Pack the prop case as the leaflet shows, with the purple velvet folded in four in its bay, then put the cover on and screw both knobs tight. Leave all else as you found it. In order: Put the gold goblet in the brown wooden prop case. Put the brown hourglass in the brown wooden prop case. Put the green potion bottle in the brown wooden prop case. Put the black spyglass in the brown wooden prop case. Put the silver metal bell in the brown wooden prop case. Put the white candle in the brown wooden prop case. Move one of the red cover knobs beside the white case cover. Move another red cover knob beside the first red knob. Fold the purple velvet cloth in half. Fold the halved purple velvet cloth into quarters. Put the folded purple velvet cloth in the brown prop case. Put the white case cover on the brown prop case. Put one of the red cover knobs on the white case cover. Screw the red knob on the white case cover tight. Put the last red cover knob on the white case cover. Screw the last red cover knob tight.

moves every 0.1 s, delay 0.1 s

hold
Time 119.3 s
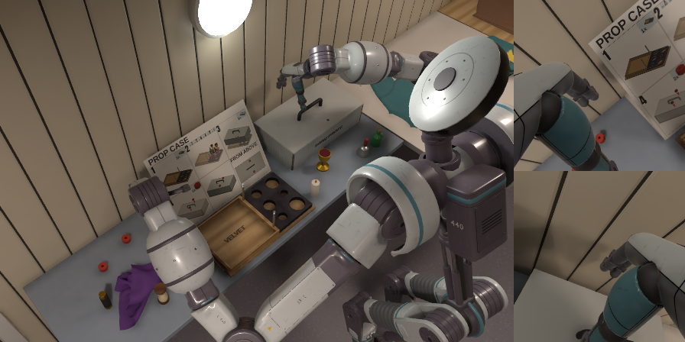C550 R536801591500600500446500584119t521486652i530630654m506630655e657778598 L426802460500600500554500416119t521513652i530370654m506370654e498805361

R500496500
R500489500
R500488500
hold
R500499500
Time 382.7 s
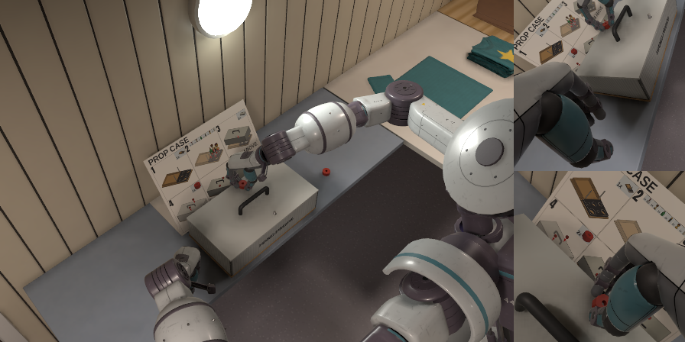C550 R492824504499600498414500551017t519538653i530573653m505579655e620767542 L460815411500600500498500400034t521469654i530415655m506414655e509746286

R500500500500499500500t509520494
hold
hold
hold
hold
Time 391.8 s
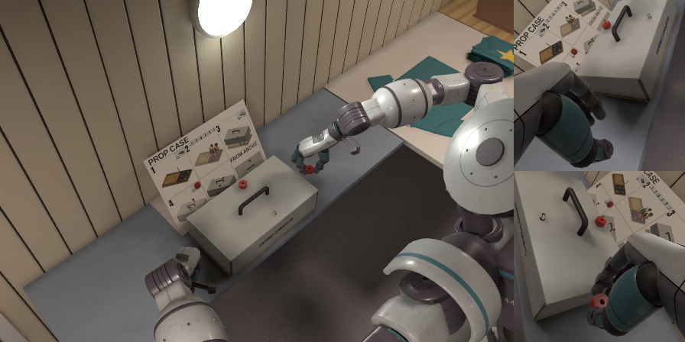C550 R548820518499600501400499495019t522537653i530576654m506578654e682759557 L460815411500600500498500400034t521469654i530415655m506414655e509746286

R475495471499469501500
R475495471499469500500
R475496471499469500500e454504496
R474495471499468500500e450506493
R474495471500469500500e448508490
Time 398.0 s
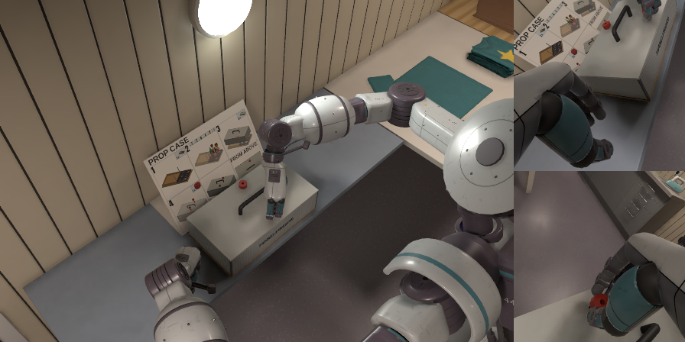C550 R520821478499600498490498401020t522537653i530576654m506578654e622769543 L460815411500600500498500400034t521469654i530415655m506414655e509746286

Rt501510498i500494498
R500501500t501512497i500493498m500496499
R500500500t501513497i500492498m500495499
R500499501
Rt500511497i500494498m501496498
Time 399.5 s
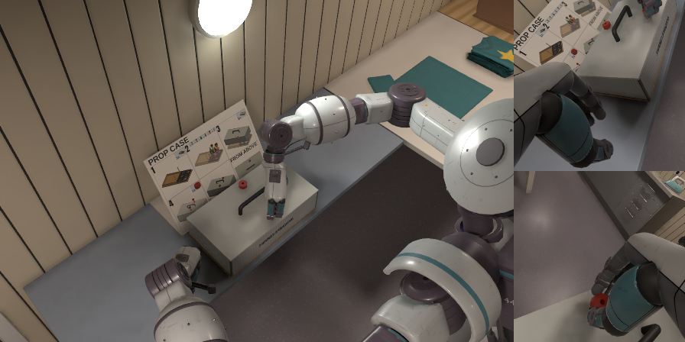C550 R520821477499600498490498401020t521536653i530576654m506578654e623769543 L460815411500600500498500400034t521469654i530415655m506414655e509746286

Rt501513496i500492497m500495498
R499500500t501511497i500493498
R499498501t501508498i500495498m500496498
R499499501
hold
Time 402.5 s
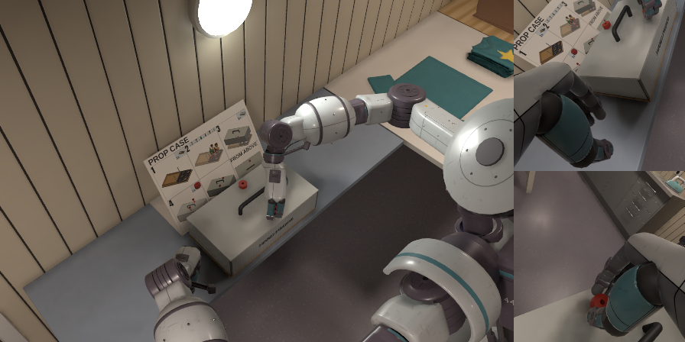C550 R520821478499600498490498401020t522537653i529576655m506578654e623770543 L460815411500600500498500400034t521469654i530415655m506414655e509746286

R500502500
R500502500
R500502500
R500502500
Rt500510498i500494498
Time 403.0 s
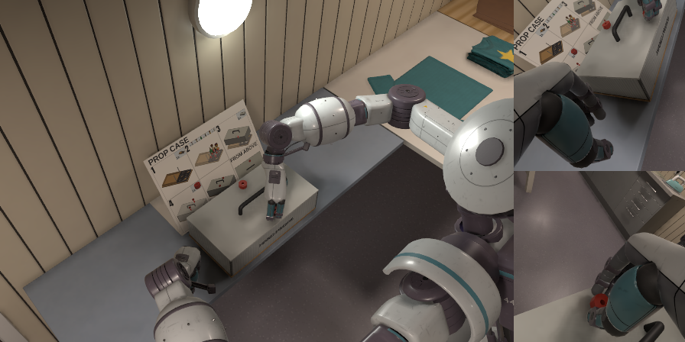C550 R520823478499600498490498401020t521536653i529576655m506578654e623770543 L460815411500600500498500400034t521469654i530415655m506414655e509746286

R500502500t500509498
Rt500510498
R500503500
Rt500511497i500494498m501496498
Rt501513497i500493498m501495498
R500502500
R501501500501501500500
R501502500
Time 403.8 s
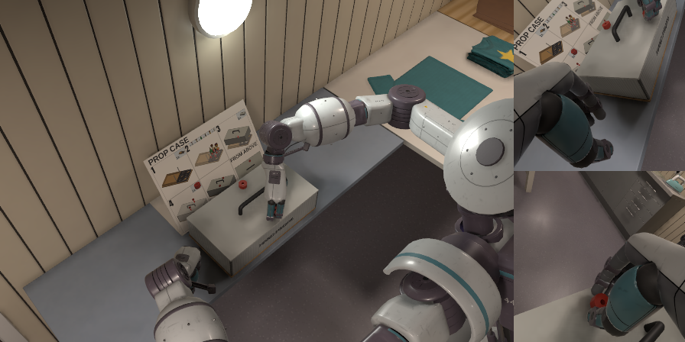C550 R520823478499600498490498401019t521537653i530575654m506577654e623771543 L460815411500600500498500400034t521469654i530415655m506414655e509746286

R500500500500500500500 L500500500
hold
hold
hold
hold
R500500500499509500500t501511497i500494498
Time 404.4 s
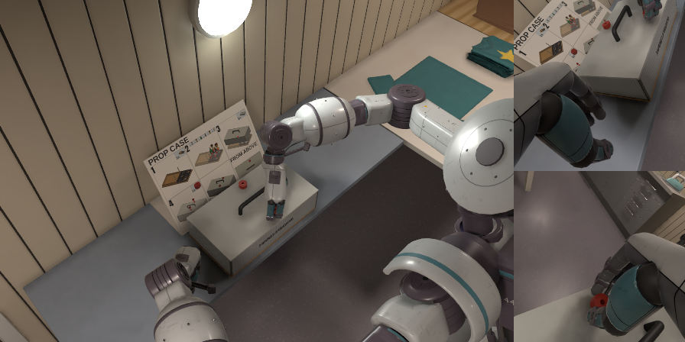C550 R520823478499600499489499401019t521537653i530575654m506578654e623770543 L460815411500600500498500400034t521469654i530415655m506414655e509746286

R500500499499520500500t501514496i500492497
R500500499500531500500t501515496i499491497m500494498e525494512
R500500499500538500500t502518495i499489496m500493497
R499500499499539500500t502521494i499488496m500492497
R499500499499537501500t502522493i500487495e520486510
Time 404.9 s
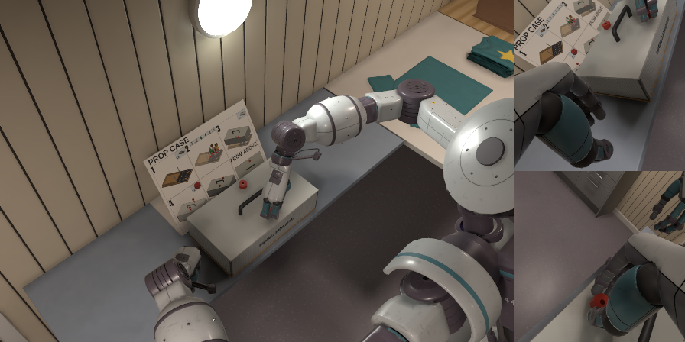C550 R520823478500600499449499414019t521537653i530575654m506578654e632768548 L460815411500600500498500400034t521469654i530415655m506414655e509746286

R499500499499535501500e516491507
R499500499499534501500
R499500500500534500500m500491497
R499500500500535500500
R498500500500537500500
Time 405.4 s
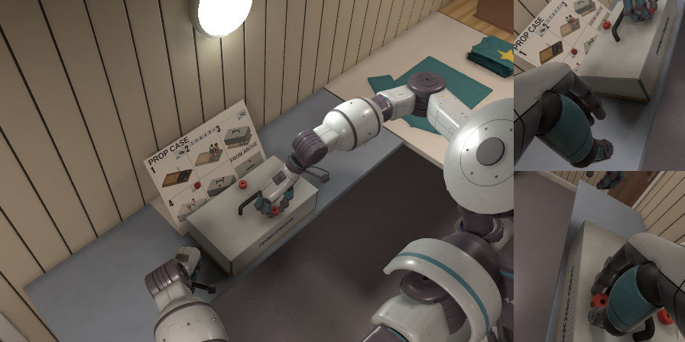C550 R519823477500600498407499463018t521538653i531575654m506578654e639764551 L460815411500600500498500400034t521469654i530415655m506414655e509746286

R498500500500539500500
R498500500501543500500
R498499501501546500500
R498499501501548499500e461511481
R498499501501549499500
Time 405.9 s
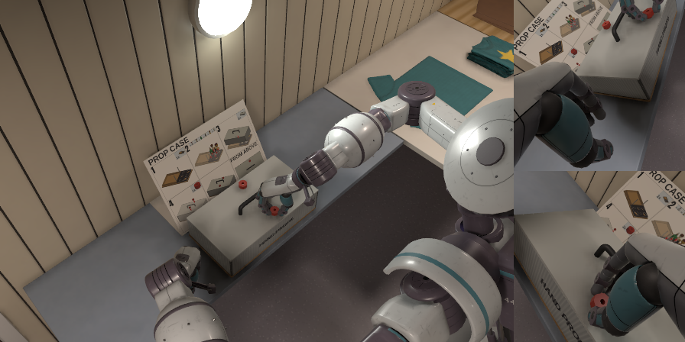C550 R518823477499600497407500537018t521538653i531575654m505578654e630772546 L460815411500600500498500400034t521469654i530415655m506414655e509746286

R498499502501549499500e453505474
R499499502501548498500e451480476
R500499502501548498500e451457478
R500499502501548498500e454448477
R500499502501534498500e468461482
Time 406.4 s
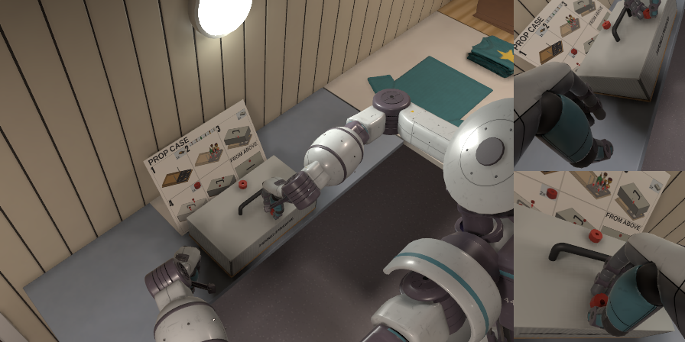C550 R518823478498600497471502596018t521537653i531574653m505577654e608767535 L460815411500600500498500400034t521469654i530415655m506414655e509746286

R500499501501515498500
Rt503522493
Ri499489496
Rt503518495i499491497m501493497
R500499501501501499500t501508498i499496499m500497499e499494500
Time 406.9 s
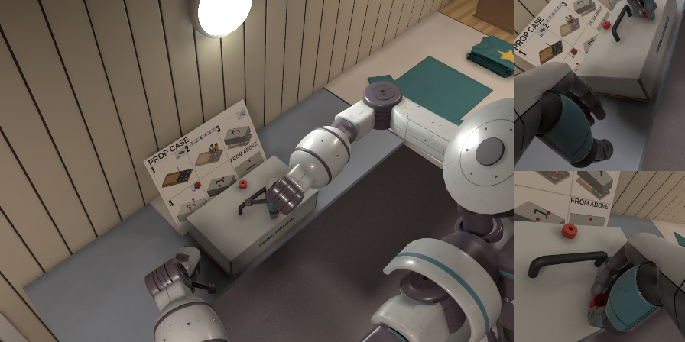C550 R518823478499600498502502600018t522537653i531574653m505577654e599757530 L460815411500600500498500400034t521469654i530415655m506414655e509746286

Rt499500500i501500500m500501500e497488499
R501499500500498500500t499500500i501500500
R501499500500492500500t499500500i500501500m500501500
R500500500500478500500i500501500m500501500e514486512
R501500499500462500500t499499500i500502500m500502500
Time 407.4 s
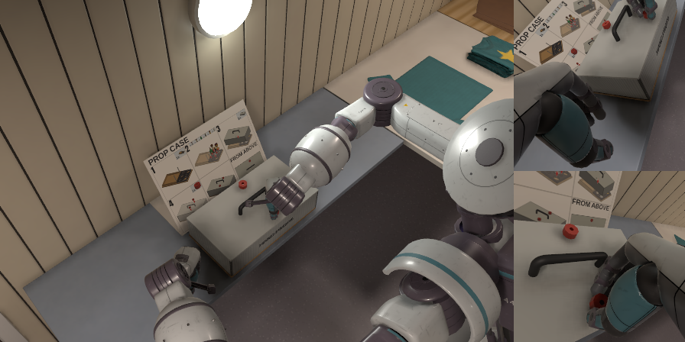C550 R518823478499600499498501600022t522535654i531576654m505578654e599754530 L460815411500600500498500400034t521469654i530415655m506414655e509746286

R503500498500452501500t499497499i500504500m500504500e536480526
R503500499500450501500t499496499
R503500500499450501500e547487528
R502501499499449501500t500499500i500502500m500502500
R502500499499450501500t500501500i499503500e546492523
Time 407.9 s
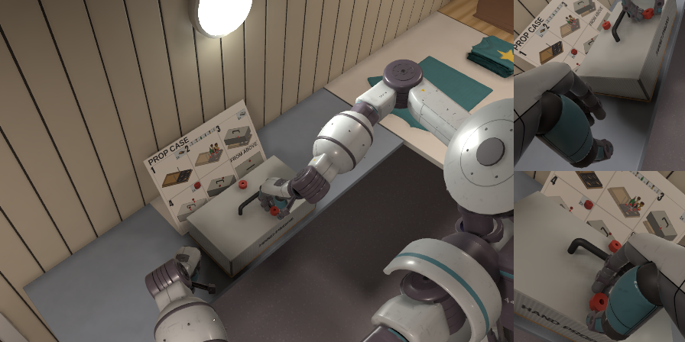C550 R518823478500600500425500567030t521531653i531580654m505582654e616745542 L460815411500600500498500400034t521469654i530415655m506414655e509746286

R503500499498453501500e538491517
R502499500498457502500
R502500501498463501500e522489508
R501500501498468501500i500501500
R500500501498470501500
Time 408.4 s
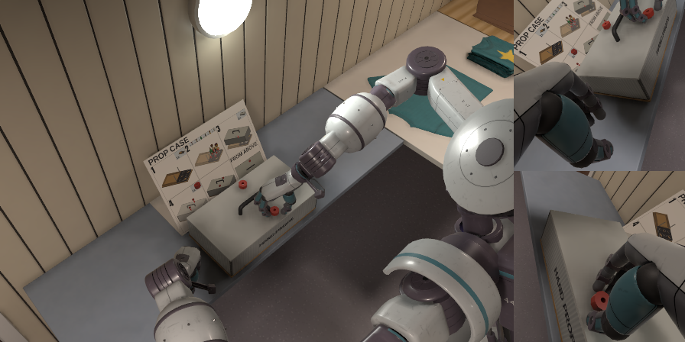C550 R519823477500600500400500490031t521532653i530583654m505583654e633739550 L460815411500600500498500400034t521469654i530415655m506414655e509746286

R500500501499472500500
R500499501499473500500
R500500500499474501500e501521502
R500500500499473501500e502546503
R500501500499469500500e499563500
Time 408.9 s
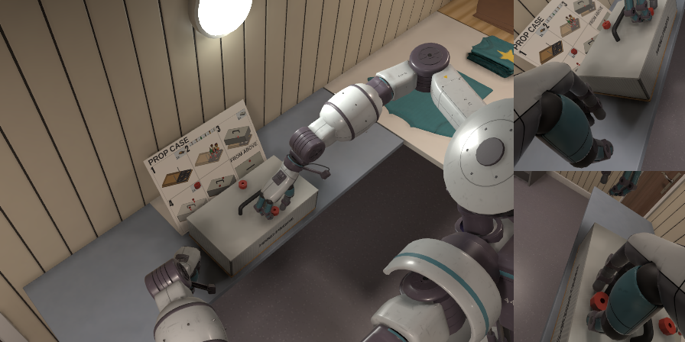C550 R519823478499600499418499442031t521532653i530583654m505583654e634739550 L460815411500600500498500400034t521469654i530415655m506414655e509746286

R500501501499467500500e491566493
R500501501500464500500e482561486
R500501501501457500500
R500501501501461499500
R498499500500479499500
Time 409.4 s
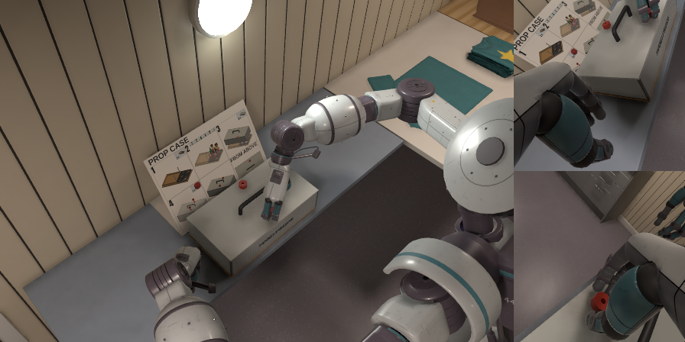C550 R520823478498600499471498404031t521532653i530584654m505584654e628769546 L460815411500600500498500400034t521469654i530415655m506414655e509746286

R499500499500494499500
hold
hold
hold
Ri500501500m500499500
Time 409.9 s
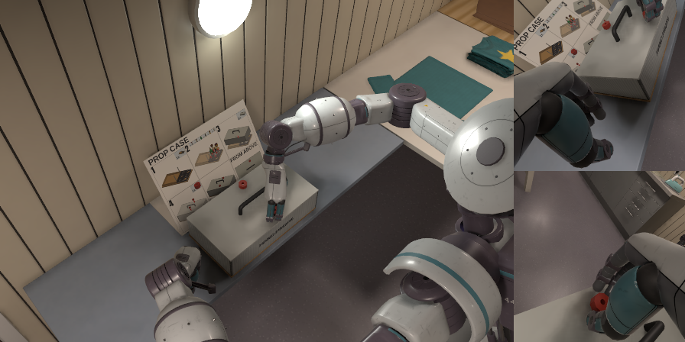C550 R520823478499600498489498401031t521532653i530584654m505584654e623770543 L460815411500600500498500400034t521469654i530415655m506414655e509746286

R500500500500503500500t500504500i500497500m500496500
R500500500500509500500t500507500i500494500
R501500500500515499500t500504500i500492500m500496500
R501500499500526499500t500503500i500497500m500496500
R500500498500537500500t501498500m501500500e528490514
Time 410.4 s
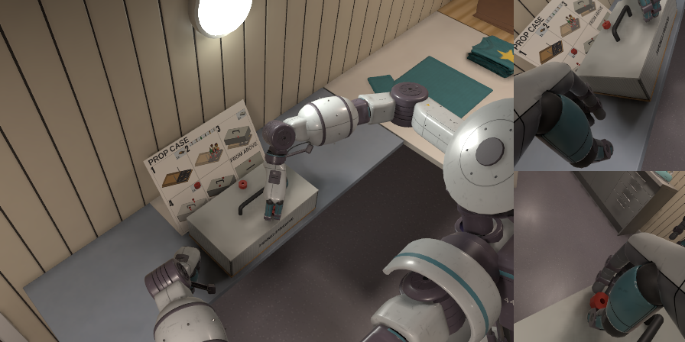C550 R520823478500600498477498403023t521536653i530579654m505580654e626770545 L460815411500600500498500400034t521469654i530415655m506414655e509746286

R500500498499539501500t501506499i500498500m500499500
R500500499499537501500t502515496i500492498m500497498
R500500499499535501500t503524493i499487496m500493497e517493507
R499500498499535501500e514513502
R499499498500535500500i499487495m501492497e508520499
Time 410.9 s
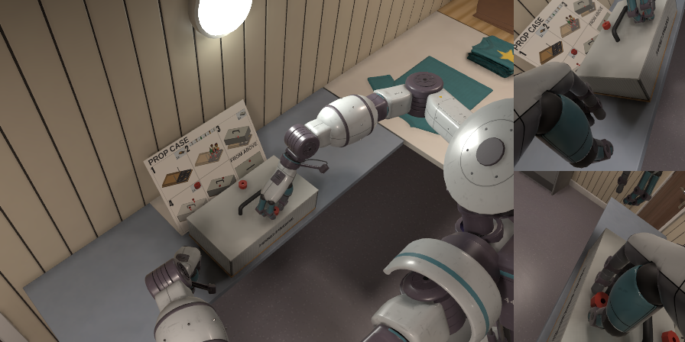C550 R520823478500600499421499438020t521538653i530577654m505579654e637764550 L460815411500600500498500400034t521469654i530415655m506414655e509746286

R498499498500535500500m501493498
R498500498500537501500
R498499499500539501500
R498499499501541500500e478511490
R497500499501545499500
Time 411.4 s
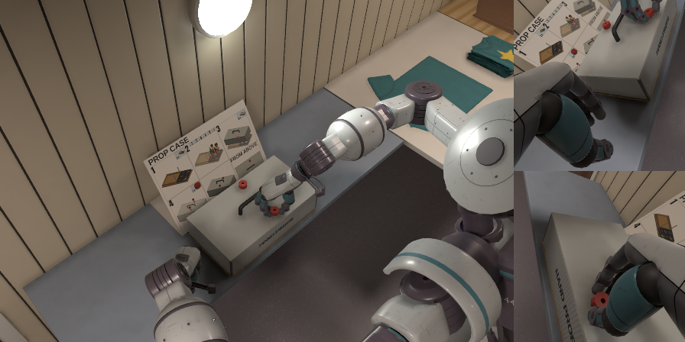C550 R519823477499600497400499502019t521538653i530577654m506578654e637773549 L460815411500600500498500400034t521469654i530415655m506414655e509746286

R497500499501548499500e460511480
R497499500501549499500
R498499500501549499500e453509473
R498500500501549499500e450486476
R498500500501549498500e449460478
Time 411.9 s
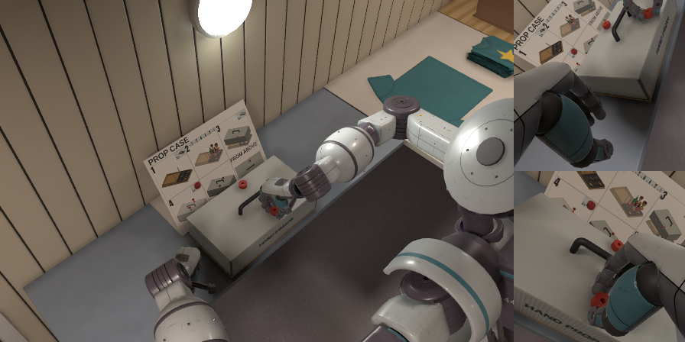C550 R518823477499600497437502578019t522538653i530577654m506578654e618779538 L460815411500600500498500400034t521469654i530415655m506414655e509746286

R499500501501549497500e451447478
R499499501501537498500e465458482
R499499501502517498500
hold
R500499501500500499500
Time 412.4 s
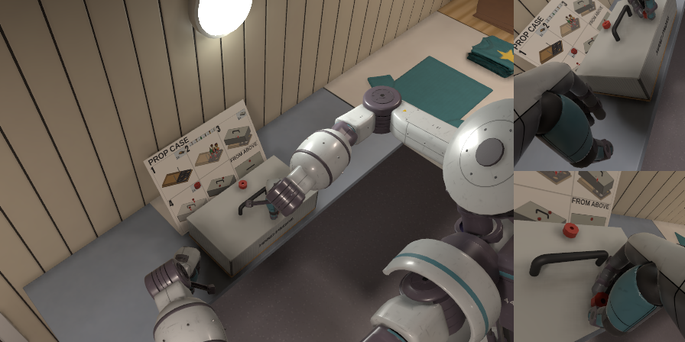C550 R518823478498600499502501600019t521538653i530576654m506578654e600762529 L460815410500600500498500400034t521469654i530415655m506414655e509746286

Rt502521494i500488497
R500499500500501499500t501510498i500494499m500497499e499495500
Rt499500500i499500500m500501500e498491500
R500500500500498500500t500499500i499501500e499488501
R500500500500493500500m500501500
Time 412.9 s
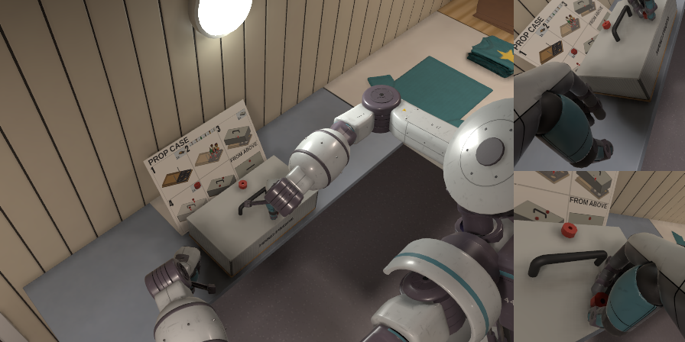C550 R518823478499600499503501600020t521537653i530577654m506578654e599760529 L460815411500600500498500400034t521469654i530415655m506414655e509746286

R500500499500480500500t500500499i500501500m500501500
R501500499500463500500t500499500m500502500e525483521
R502500499500453501500t500497500i500503499m500503500
R503499499500450501500i500502500m501503500e543483529
R503500499499450501500i500501500m500501500e546485528
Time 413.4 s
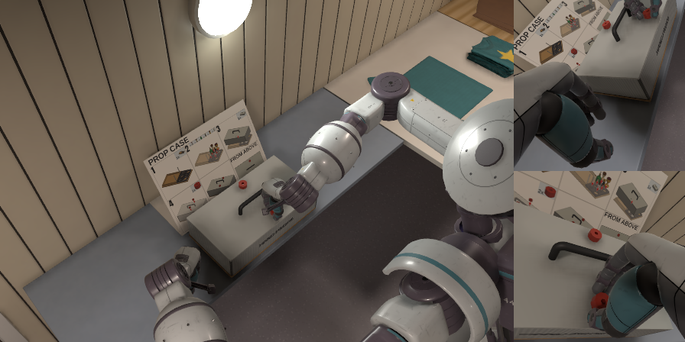C550 R518823477500600499456500590025t521535653i530579654m505581654e608752537 L460815411500600500498500400034t521469654i530415655m506414655e509746286

R502499500499450501500i500501500m500501500
R502501500499451501500i500501500e546492523
R502499501498452501500i500502500
R502499501498456501500e532489513
R502500501498463501500t500499500i500502500
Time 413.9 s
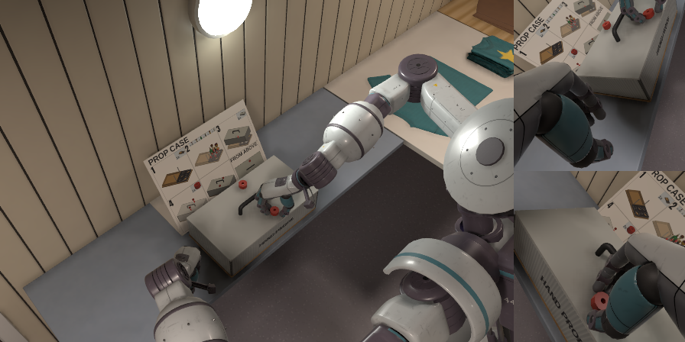C550 R519823477500600500402500520029t521533653i530582654m506583654e629745548 L460815411500600500498500400034t521469654i530415655m506414655e509746286

R501499501498467501500
R501500501498469501500e508488502
R500500502499472501500
R499499502499473500500
R500500501499473500500
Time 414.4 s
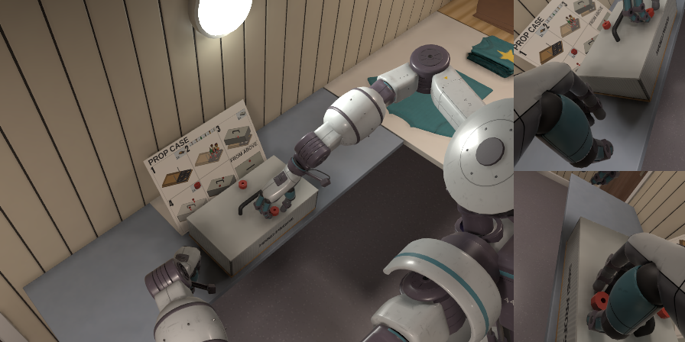C550 R519823477499600500409499459031t521532653i530584654m506583654e635739550 L460815411500600500498500400034t521469654i530415655m506414655e509746286

R499500500499472500500e499541501
R500501500499469500500e496563498
R500501501499467499500e490567492
R499500502500463499500e481563484
R500501501501457499500e468546479
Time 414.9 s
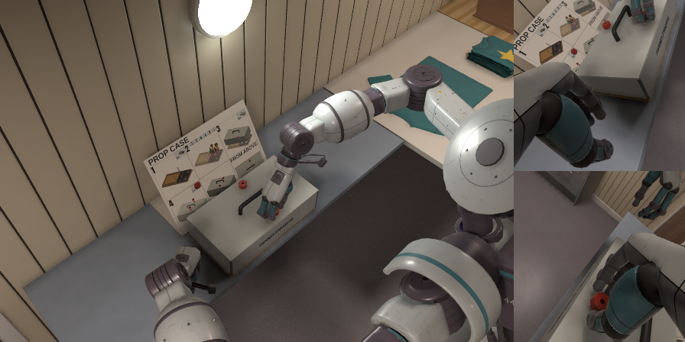C550 R520823478498600499444498417031t521532653i530584654m506583654e633760549 L460815411500600500498500400034t521469654i530415655m506414655e509746286

R500501500500463500500
R499499499500480499500
hold
hold
hold
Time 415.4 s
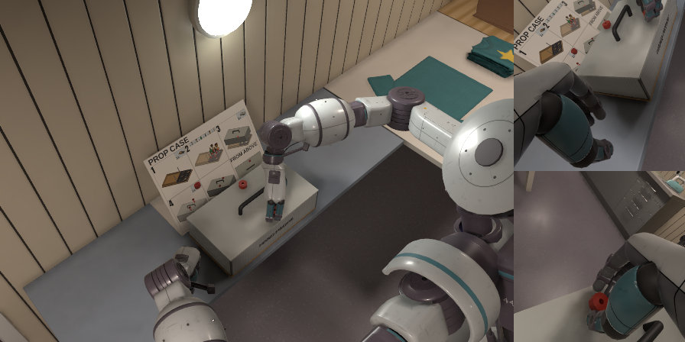C550 R519823478499600498490498401031t521532653i530584654m506583654e623772543 L460815411500600500498500400034t521469654i530415655m506414655e509746286

hold
R499501500500501500500t500501500m500498500
R500500500500503500500t500505500i500497500m500495500
R501500500500508500500i500493500
R501500500500515500500i500492500m500495500
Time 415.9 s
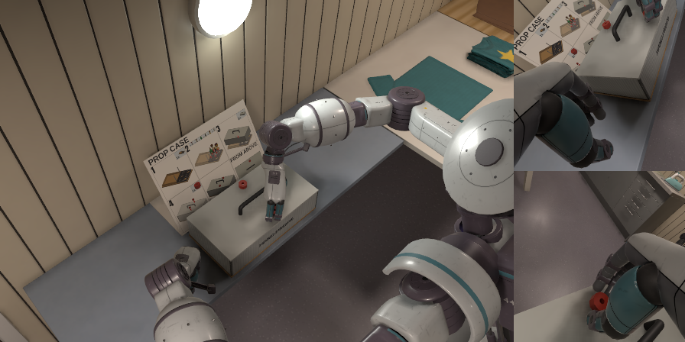C550 R520823478499600499488499401029t521533653i530583654m506582654e623772543 L460815411500600500498500400034t521469654i530415655m506414655e509746286

R500500499499527500500t500498500i500497500m500496500e522495511
R500500499499537500500t501504499i500500499m500498499
R500500499499539500500t502514496i500496498m500497498
R500500499499537500500t503522494i500489497m501494497
R500500499500536501500t502521494i500488497m501492497
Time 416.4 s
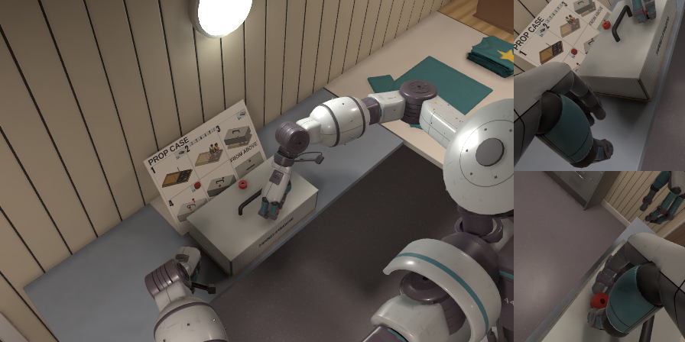C550 R520823478500600499440499420021t521537653i530578654m506579654e634770548 L460815411500600500498500400034t521469654i530415655m506414655e509746286

R499499498500535501500e514498505
R499499498499535501500t502520494i499488496m500490497
R499499498500535500500
R499500498500537500500
R499500498500538500500
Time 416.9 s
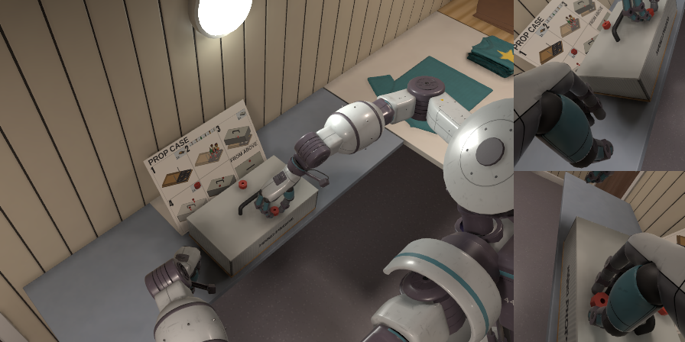C550 R519823477500600498404500473019t521538652i530577654m506579655e639769550 L460815411500600500498500400034t521469654i530415655m506414655e509746286

R499500498501541500500e479511490
R498500499501546500500
R498500499501549499500e459512480
R498499499501549499500
R498500499501549499500e452509473
